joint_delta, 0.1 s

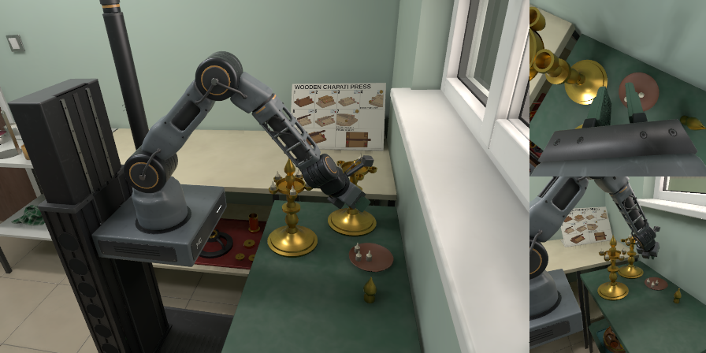R joints -7 36 107 100 21 56, 604 131 177, 55 43 -71, 61 -79 0, 26. Torso joints 486. Base. Camera 579 -804 757, -22 85 -47, 97 22 -6

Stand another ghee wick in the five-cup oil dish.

R527561500684525318500
